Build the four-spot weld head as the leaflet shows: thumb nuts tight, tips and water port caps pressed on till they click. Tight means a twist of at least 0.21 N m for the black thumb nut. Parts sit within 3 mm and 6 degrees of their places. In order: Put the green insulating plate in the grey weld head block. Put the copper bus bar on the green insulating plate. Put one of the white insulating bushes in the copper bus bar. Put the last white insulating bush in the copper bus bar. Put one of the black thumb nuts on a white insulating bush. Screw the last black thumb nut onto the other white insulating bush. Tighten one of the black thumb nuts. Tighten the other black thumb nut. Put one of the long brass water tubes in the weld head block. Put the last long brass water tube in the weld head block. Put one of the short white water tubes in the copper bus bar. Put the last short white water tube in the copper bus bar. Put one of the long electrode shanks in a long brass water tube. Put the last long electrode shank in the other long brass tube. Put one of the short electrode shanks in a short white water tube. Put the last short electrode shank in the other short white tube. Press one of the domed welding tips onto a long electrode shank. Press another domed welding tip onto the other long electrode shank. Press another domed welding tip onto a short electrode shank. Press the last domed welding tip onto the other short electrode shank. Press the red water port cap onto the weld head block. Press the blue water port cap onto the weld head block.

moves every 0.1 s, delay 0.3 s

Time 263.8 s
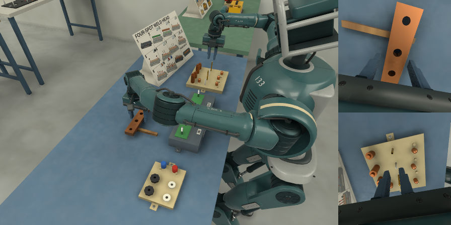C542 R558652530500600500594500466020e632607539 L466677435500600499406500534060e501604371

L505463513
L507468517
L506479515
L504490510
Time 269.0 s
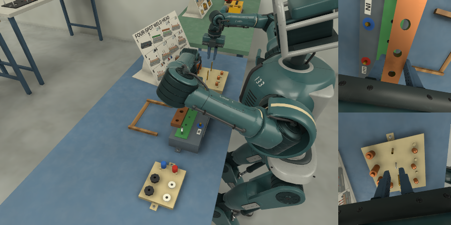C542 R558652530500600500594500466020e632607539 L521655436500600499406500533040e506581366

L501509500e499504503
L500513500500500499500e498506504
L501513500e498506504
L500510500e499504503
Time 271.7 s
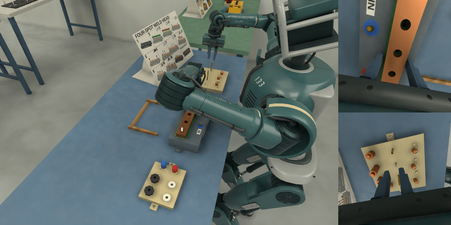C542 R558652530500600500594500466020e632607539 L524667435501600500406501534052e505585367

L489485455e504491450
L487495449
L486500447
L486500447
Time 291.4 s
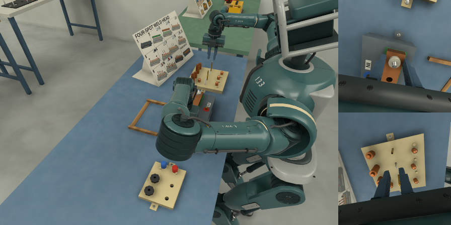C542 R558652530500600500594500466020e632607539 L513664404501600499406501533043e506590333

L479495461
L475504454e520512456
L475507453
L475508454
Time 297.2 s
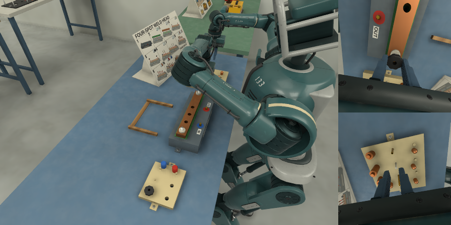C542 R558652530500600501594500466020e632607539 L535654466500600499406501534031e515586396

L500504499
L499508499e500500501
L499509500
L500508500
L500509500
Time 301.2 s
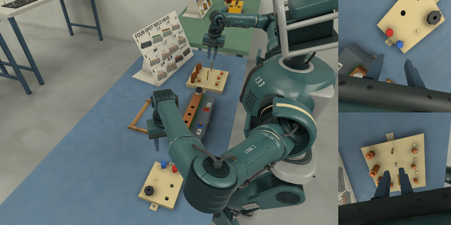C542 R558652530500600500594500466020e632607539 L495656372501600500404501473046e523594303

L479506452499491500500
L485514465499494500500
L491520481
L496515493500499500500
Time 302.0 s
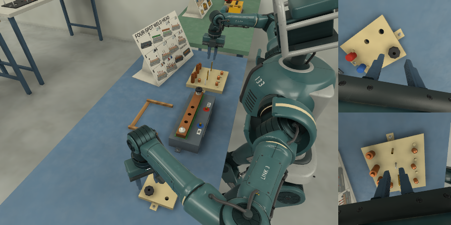C542 R558652530500600500594500466020e632607539 L484664346501600500410501457046e534606291

hold
L500500501
hold
L500500501
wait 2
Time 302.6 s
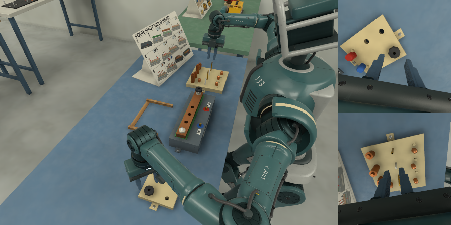C542 R558652530500600500594500466020e632607539 L484664346501600499410501457046e534605292

L500514500
L501528500
L501534500
L500528501
L500517500
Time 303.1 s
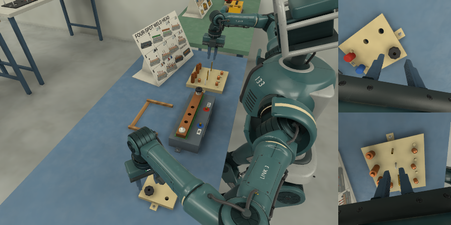C542 R558652530500600500594500466020e632607539 L484670347501600499410501457046e533606292

hold
hold
hold
L500500500500499500460
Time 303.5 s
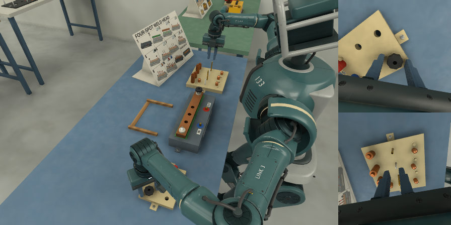C542 R558652530500600500594500466020e632607539 L484677347501600499410501457046e532608292

L500500500500499500460
L500500500500500500460
L500500500500500500466
hold
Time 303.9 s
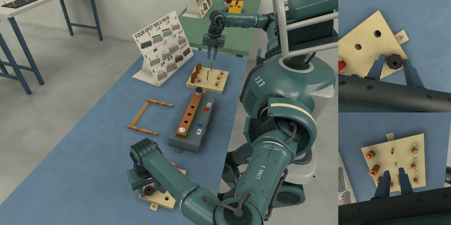C542 R558652530500600500594500466020e632607539 L484677347501600499410501456034e533608292

hold
R499500498500499500524 L500499500
R496500490500493500500 L500494500
R493499481499486500500 L500489500
R492499476500482500500 L501483503500499500500
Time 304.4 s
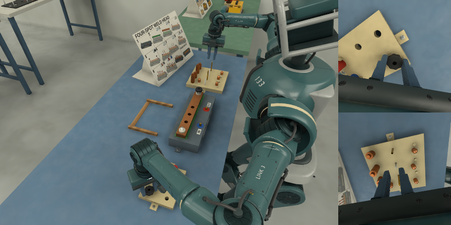C542 R558652530500600500594500466020e632607539 L484677347501600499410501456032e533608292

R491499474500481500500e487487501 L504479508500497500500
R491499474500481500500e485485500 L511477523500491500500
R490498475500482500500e484486500 L518478538500485500500
R491499475499482500500e483487499 L523481548500481500500
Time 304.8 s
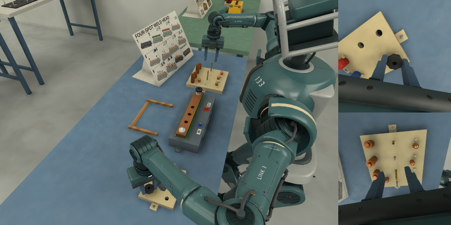C542 R555652522500600500599500486044e627603540 L485672347501600499410501456032e533607292

R490499474499481500500 L525483551500480500500
R491499474500481500500 L525485551500480500500
R491499474500481500500 L525486551500480499500
R491498475499481500500 L525486551501481499500
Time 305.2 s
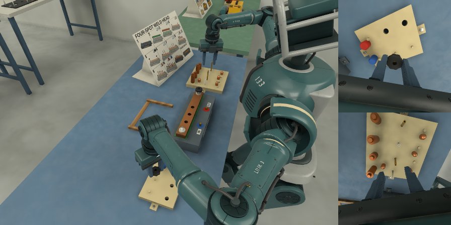C542 R551651511500600500599500512044e620597540 L492663363501600499422500437032e525600299

R490498474499481500500 L526486551501481500500
R490499474500481500500 L525486550500480500500
R491499474500481500500 L524487549500481500500
R491499475499481500500e478487493 L519494540501485500500e488482539
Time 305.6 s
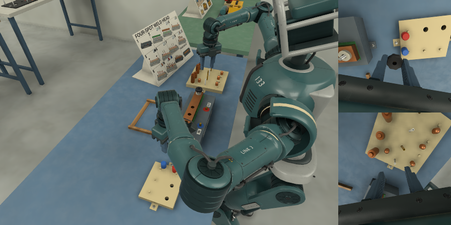C542 R547651500500600500592500539044e611592538 L503657384501600499442499418032e515591314

R491498475499482500500 L514501528501490500500
R490498474500482500500 L507504514501495499500
R490499473500481500500 L502502505
R490499474500481500500 L500500501
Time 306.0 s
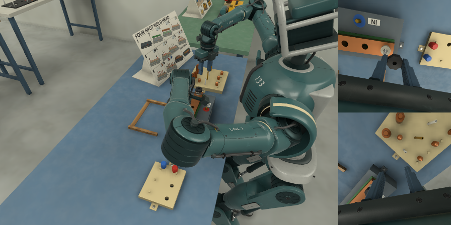C542 R543650490500600500578500563044e601587535 L512654403500600499463499407032e509584331

R491498475499481500500
R491499474499481500500 L500500500
R491499474500482500500e477492486
R491499475500485500500e478491485
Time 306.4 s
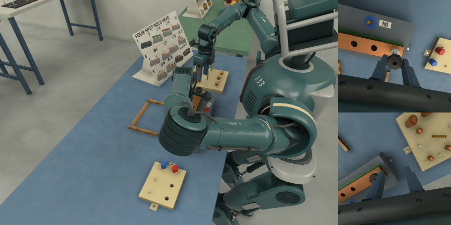C542 R539650479500600501558499582044e590584531 L513654405501600499466500406032e508584332

R492498478500489501500
R495499487499494501500
hold
R500500500
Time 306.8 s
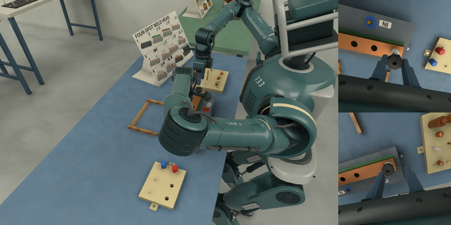C542 R536649468500600500537500593044e581581525 L513654405501600499466500406032e508584332

hold
hold
hold
hold
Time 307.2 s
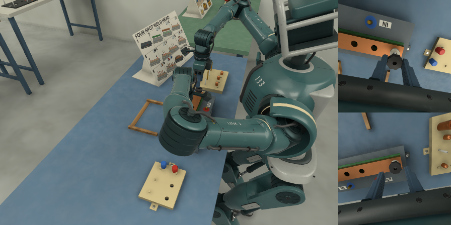C542 R535649466500600500534501594044e580581525 L513654405501600499466500406032e508584332

L500500499
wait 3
R501511500500501499500 L500503500
R503522500500502499500 L501507501
R502527500 L501509501
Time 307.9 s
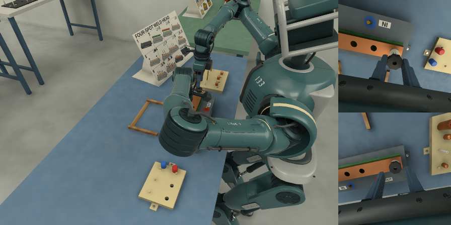C542 R535649466500600500534501594044e580581525 L513654405501600499466500406032e508584332

R501522500 L500508500500499500500
R500513500 L500508500
L500508500
R500501500 L500506500
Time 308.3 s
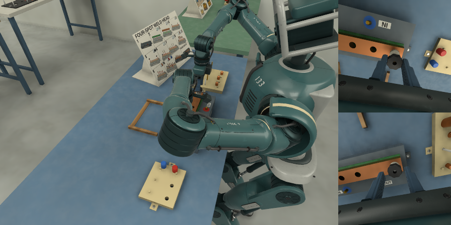C542 R535657466501600500535500594044e578585526 L513657405501600499466500406032e508586332

hold
hold
R500499500500500500460
R500499500500500500460
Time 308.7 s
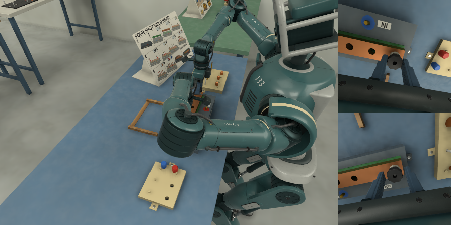C542 R536659466500600500535500594044e578586526 L513660405501600499467500406032e507587333

R500500500500500500460
hold
hold
hold
R500500500500500500465
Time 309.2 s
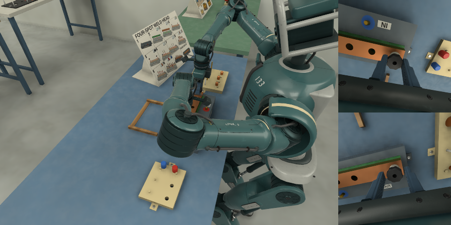C542 R536659466500600500535500594044e578586526 L513660405501600499467500406032e507587333

hold
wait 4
R499500500500523500500e501494498 L499500500500521500500
R499500500500545500500 L499500500500541500500
R499500500500555501500e501489496 L499500500500551500500e499505499
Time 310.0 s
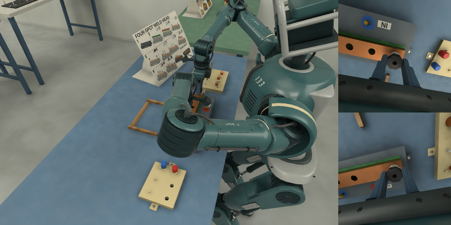C542 R536659466500600500535500594032e578586526 L513660405501600499467500406032e507587333

R500500500500556501500 L499500500501551500500
R500500500500557500500 L499500500501552500500
R500500500500557500500e501489494 L499500500501552500500
R500500500501557500500 L499500500501552500500
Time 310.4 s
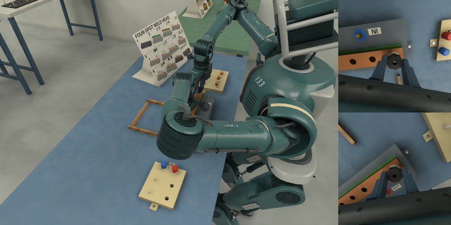C542 R536659466500600499582500557032e578582524 L513660405501600499422500438032e506589332

R500500500501557500500 L499500500501552500500e499505498
R500499500500557500500 L499500500501552500500
R500499500500556500500e501487492 L499500500501551500500
R500499500501556500500 L499500500501552500500
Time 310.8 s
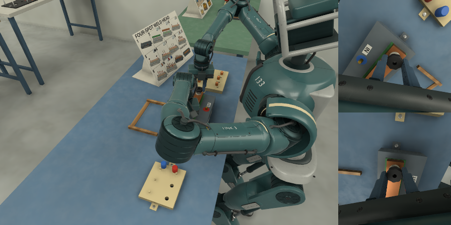C542 R536659466500600499598499479032e579578522 L513660405501600499400501507032e506592332

R500499500501556500500 L499500500500552500500
R500499500501557500500 L498499500500552500500e499504499
R500499500501557500500e500495496 L498499500501552500500
R500499500501557500500 L498499500501551500500
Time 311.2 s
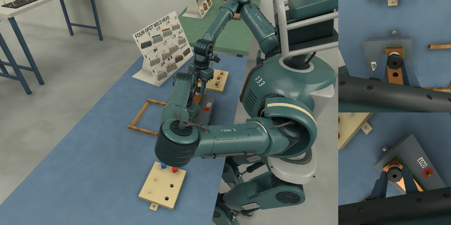C542 R536659466500600499543499410032e579573519 L513660405501600499438501578032e505595332

R500499500501557500500e499501500 L498499500500551500500
R500499500501556500500 L498499500501552501500
R500499500501557500500e499502501 L498499500501552501500e500503499
R500499500501557500500 L498499500501552500500
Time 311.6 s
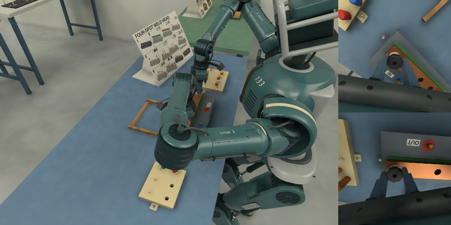C542 R536659466500600499474499404032e579572518 L513660405501600499498501600032e504597331

R500499500500557500500e500501500 L498499500501552500500
R500499499500556500500 L498499500501551500500
R500499500500553500500 L499499500501548501500e500502499
R500499500500534499500 L499499500501531501500
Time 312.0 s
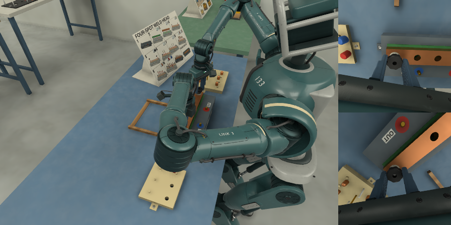C542 R536660466500600499412500453032e579572518 L513660405502600499566500575032e504599331

R500499500500514500500
L499499500500502500500
hold
hold
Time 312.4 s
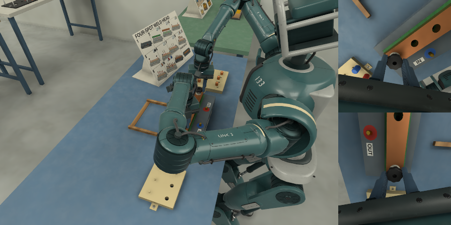C542 R536660466500600499401500511032e579569516 L513660405501600499596499530032e504599331

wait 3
R500498499
hold
hold
R500498499500500500515 L499499500501500500514
R500498499500500500508 L499499500501500500509
L499499500500499500500
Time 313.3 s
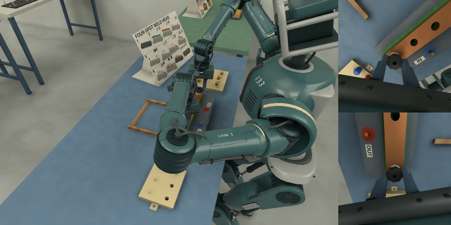C542 R536660466500600499401500512032e579569516 L513660405501600499596499529032e504599331

hold
hold
hold
R500500501500487499500 L500500500500488500500
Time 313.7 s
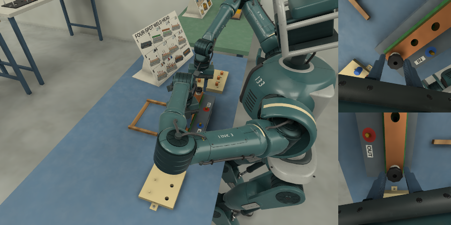C542 R536659466500600499401500512040e579569516 L513659405501600499596499529041e504599331

R500500501500465499500 L500500500500466500500
R500500500500449500500 L500500500500448500500e501496500
R500500500500443500500 L501500500500442500500
R500500500499441500500 L501500500500442500500e502492501
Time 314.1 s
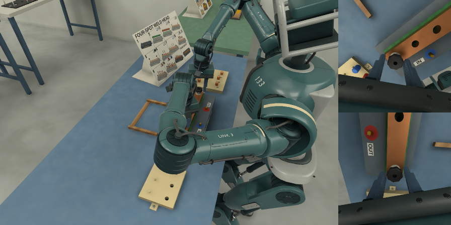C542 R536659466501600499401501490040e579571518 L513660405501600499587500549041e504599331

R499500500499441500500 L500501500499442500500
R500500500500442500500 L500500501499441500500
R500500500500442500500 L500500500500441500500
R500500500500442500500e499509505 L500500500500442500500e502493499
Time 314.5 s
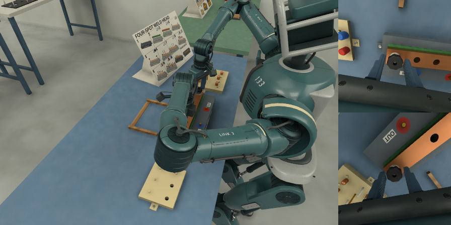C542 R536659466501600499441500420040e579577522 L513660405501600499523501597041e505596331

R500500500499442500500 L500500500500442500500
R500500500499441500500 L500499500500442500500
R500501500500442500500e499509504 L500500500500442500500e502493500
R499500500500442500500 L500500500500441500500
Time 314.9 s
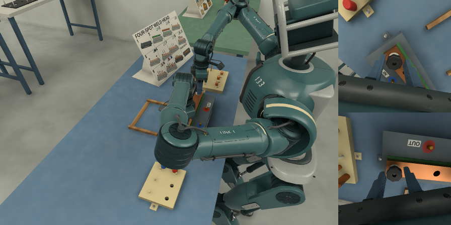C542 R536659466500600499519499402040e578582524 L513660405501600499443501582041e505594332

R500500500500442500500 L500500500499442500500
R500500500500441500500e500508504 L500500500499442500500e501492501
R500500500500442500500 L500500500500442500500
R500500500500442500500 L500500500500441500500
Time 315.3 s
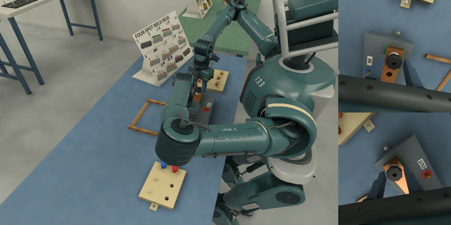C542 R535659466500600500586500449040e578586526 L513660405501600499401501513041e506592332

R500500500499442499500e500507503 L500500500500441500500e502492501
R500500500500441499500 L500500500499442500500
R500500500500442500500 L500500500499442500500
R500501500500442500500e500507502 L500500500500442500500e503491502
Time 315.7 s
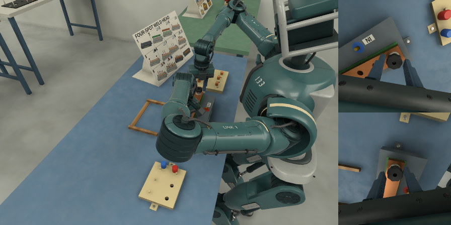C542 R536659466500600499596500530040e577589527 L513660405501600499424500434041e506589332

R500500500500442500500 L500500500500442500500
R500500500500441500500 L500499500499441500500
R500500500500441499500e500506503 L500500500499441500500
R500500500500442499500 L500500500499442500500
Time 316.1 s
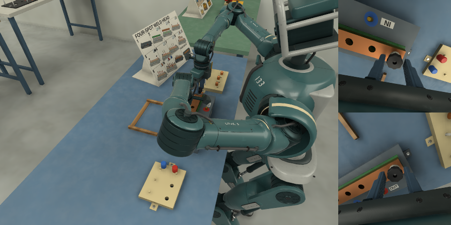C542 R535659466500600500542500591040e577592528 L513660405501600499497499400041e508585333

R500500499500442500500 L500500500500442500500e505487503
R500500500500454500500 L500500500500454500500
R500500501500476500500 L500500500500476500500
hold
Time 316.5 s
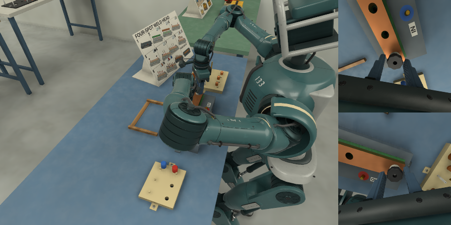C542 R535659466500600499461501592040e577595528 L513660405501600499573499431041e509581334

hold
R500500500500501500460 L500500500500501500460
hold
R500500500500500500500
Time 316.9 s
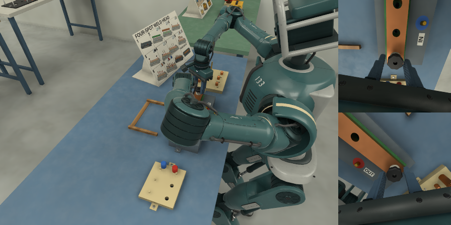C542 R535659466500600499442501582040e577596529 L513660405501600499586499448041e510580335

hold
hold
hold
R500500500500512500500 L499500501500512500500
